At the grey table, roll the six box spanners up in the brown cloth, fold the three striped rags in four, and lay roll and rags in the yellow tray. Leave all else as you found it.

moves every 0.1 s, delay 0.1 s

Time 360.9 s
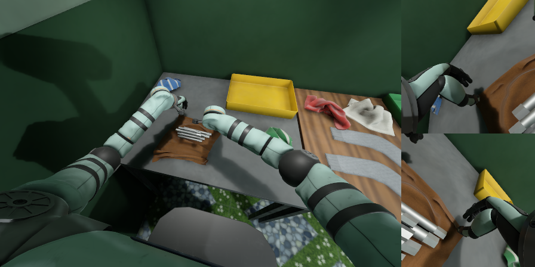C555 R517643360501600502541498591020t513523604i518554605m503556605e559588283 L475636383503600508462509408031t512482605i518439605m503439605e423603298 E514549

R501507499t500499500
R501506499500500500500
R501505499
R501504498
R501503498
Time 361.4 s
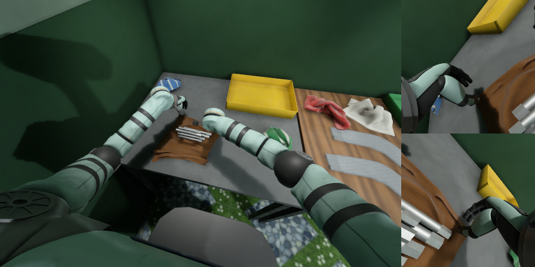C555 R517647360500600500542500591021t513523604i518556605m503556605e556589283 L475636383503600508462509408031t512482605i518439605m503439605e423603298 E514549

R501502499
hold
hold
Rt500501500m500499500
Rt500505500i500496500m500495500
hold
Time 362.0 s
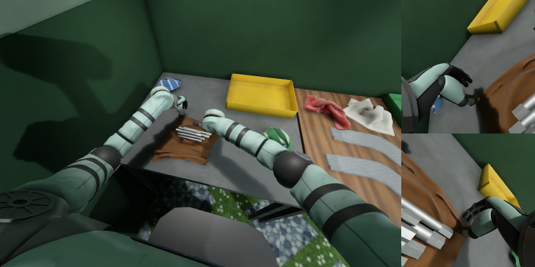C555 R517648361500600500542500591020t513523604i518556605m503555605e555589283 L475636383503600508462509408031t512482605i518439605m503439605e423603298 E514549

Rt500505500i500496500m500495500
Rt500505500i500496500m500495500
Rt500505500i500496500m500495500
Rt500505500i500496500m500495500
Rt500505500i500496500m500495500
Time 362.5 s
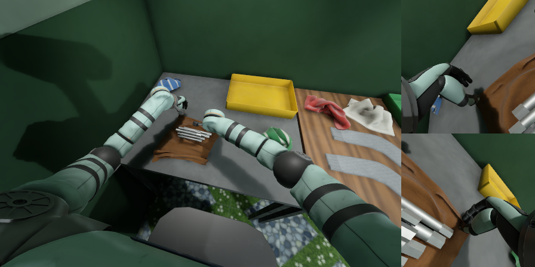C555 R517648361500600500542500591005t513530605i518549605m503547605e555589283 L475636383503600508462509408031t512482605i518439605m503439605e423603298 E514549

Rt500505500i500496500m500495500
Rt500506500i500495500m500494500
Rt500506500i500495500m500494500
Rt500507499i500495499
Ri500494498
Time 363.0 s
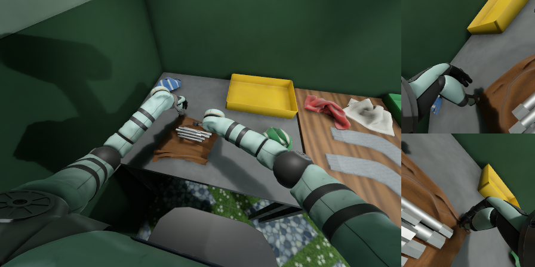C555 R517648361500600500542500591000t513533606i518544606m503541606e555589283 L475636383503600508462509408031t512482605i518439605m503439605e423603298 E514549

Rt501512496i499493498m501495498
Rt503525489i498486494m502491495
Rt505536480i497479488m502488492
Rt505537479i497478487m502488492
R500499497
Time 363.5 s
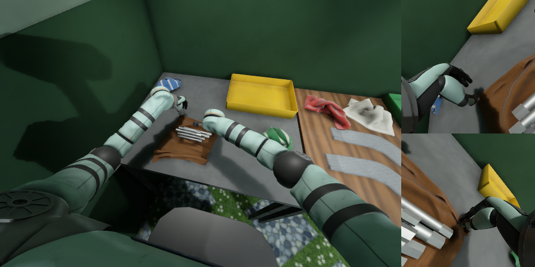C555 R517648361500600500542500591000t513538605i519542605m503538605e555589283 L475636383503600508462509408031t512482605i518439605m503439605e423603298 E514549

hold
R500499496
R500499496m501488492
R499499496
hold
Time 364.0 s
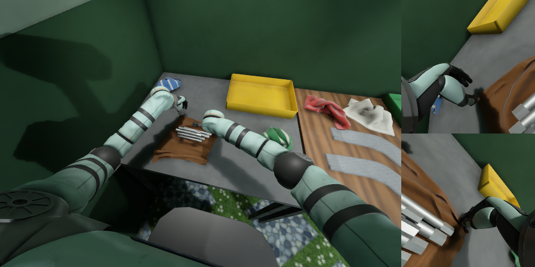C555 R517648360500600500542500591000t513539604i518543606m504539605e556589282 L475636383503600508462509408031t512482605i518439605m503439605e423603298 E514549

R500499496
R500500496
hold
hold
hold
R501498498
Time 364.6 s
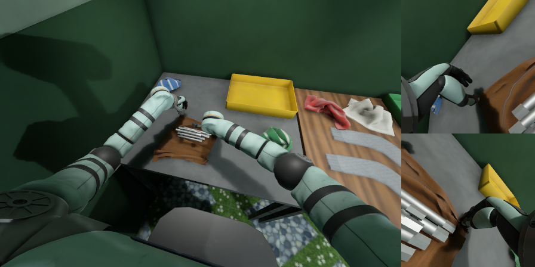C555 R516648359500600500542500591000t513540604i519544606m503539605e556590282 L475636383503600508462509408031t512482605i518439605m503439605e423603298 E514549

R501497499
R500496499
R500494499
R501493499
R501492498
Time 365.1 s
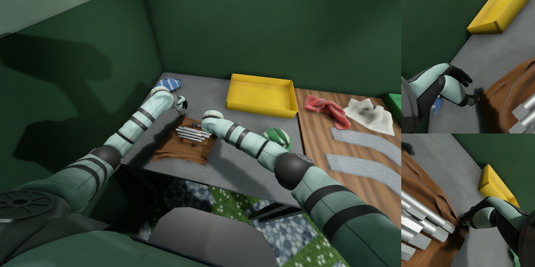C555 R516647358500600500542500591000t513540604i519544606m503539605e556590282 L475636383503600508462509408031t512482605i518439605m503439605e423603298 E514549

R500492498
R500492498
R500492498
R500492498m501490494e502495503
R500491498
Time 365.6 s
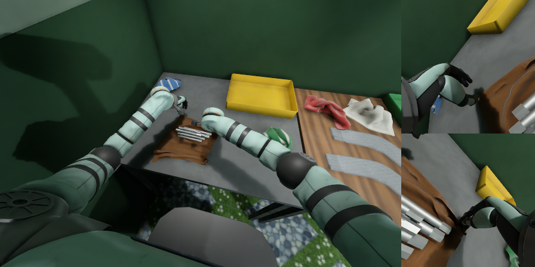C555 R516644358500600500542500591000t514541604i519545606m504537604e558589282 L475636383503600508462509408031t512482605i518439605m503439605e423603298 E514549

R500492497
R500492497
R500493498
R500495498
R500496498
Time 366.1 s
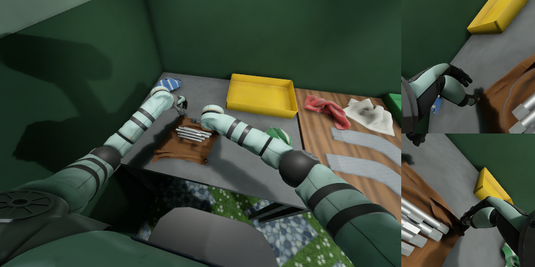C555 R516640358500600500542500591000t513541604i519545606m504536604e559588283 L475636383503600508462509408031t512482605i518439605m503439605e423603298 E514549

hold
hold
hold
hold
hold
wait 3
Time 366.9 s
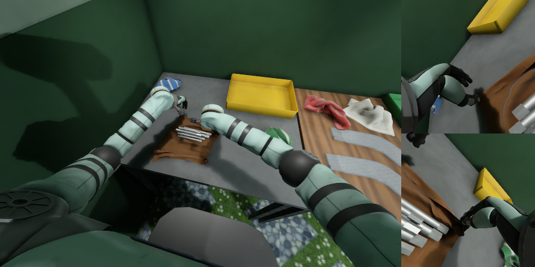C555 R516639358500600500542500591000t513541604i519545606m504536604e559588283 L475636383503600508462509408031t512482605i518439605m503439605e423603298 E514549

hold
L500501499499501500500t500495500i500505500m500505500
L500504500498501501500
L500507501497501502500t500498500i500501500m501500500
L499510502496502502500t501492498i500504499m500502499
L499511502497502501500t500499500i500501500m500501500
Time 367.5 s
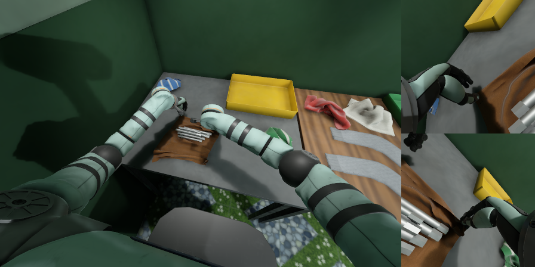C555 R516639358500600500542500591000t513541604i519545606m504536604e559588283 L474639384502600504460505408024t513479605i518442605m504442605e424602299 E514549

L499510501497501501500t500494499i500504500m500503500
L500508500498501501500t501490497i500507498m500504499
L501506500499501501500t500502500i500499500m500500501
L500505499
L500505499m500498501
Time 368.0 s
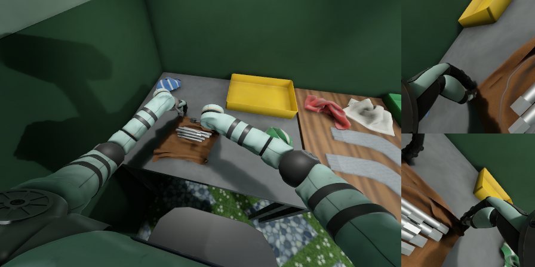C555 R516639358500600500542500591000t513541604i519545606m504536604e559588283 L474645385500600500458500409016t513474603i518445605m503444605e426602300 E514549

L501505499
L501504499
L500503499
L500501499
L501499498
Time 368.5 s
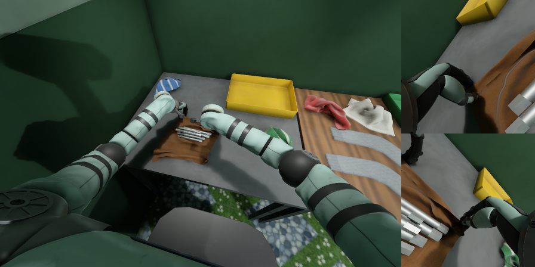C555 R516639358500600500542500591000t513541604i519545606m504536604e559588283 L474648385500600500458500409021t513477604i518444605m503444605e427602300 E514549

L501499498
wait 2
Lt500498500i500503500m500504500
Lt500496500i500504500m500505500
Li500504500m500505500
Li500504500m500505500
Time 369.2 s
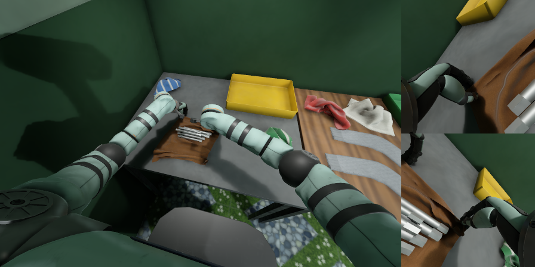C555 R516639358500600500542500591000t513541604i519545606m504536604e559588283 L474648385500600500458500409016t513475604i518446605m503447605e427602300 E514549

Lt500497500i500504500m500505500
Li500504500m500505500
Lt500497500i500505500m500505500
Lt500497500i500505500m500505500
Lt500497501i500505500m500505500
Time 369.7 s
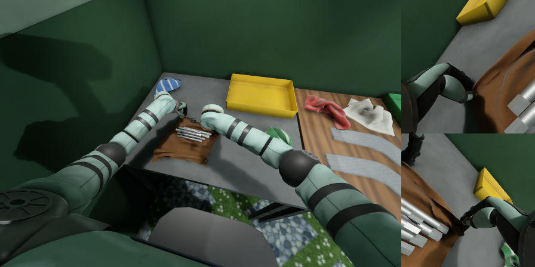C555 R516639358500600500542500591000t513541604i519545606m504536604e559588283 L474648385500600500458500409006t513472604i518452605m503454605e427602300 E514549

Lt500497501i500506500m500505500
Lt500495500i500506499m500506500
Lt500494499i500507498
Lt500493499
Lt501488496i499507497m500504497
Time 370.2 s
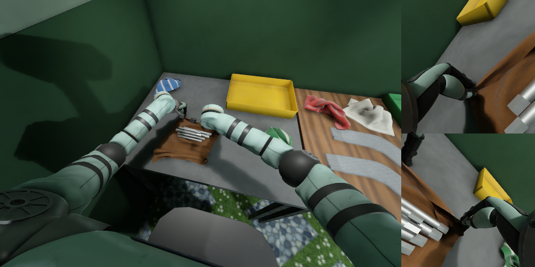C555 R516639358500600500542500591000t513541604i519545606m504536604e559588283 L474648385500600500458500409000t513470605i518457606m503460606e427602300 E514549

Lt502476490i498515494m501508495
Lt504465481i497522488m502512492
Lt505464479i497524486m502512492
L500500498i498524486
L499499497m502512493
L499499496
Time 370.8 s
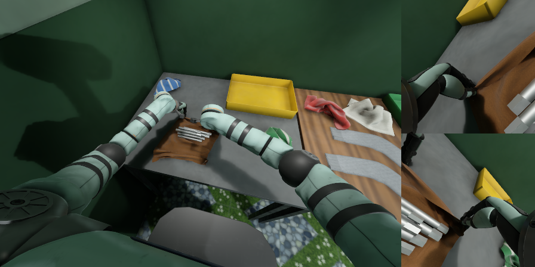C555 R516639358500600500542500591000t513541604i519545606m504536604e559588283 L474648385500600500458500409000t513468605i518457606m503462605e427602300 E514549

L499499496
L499499496
hold
L499499497
L499499496
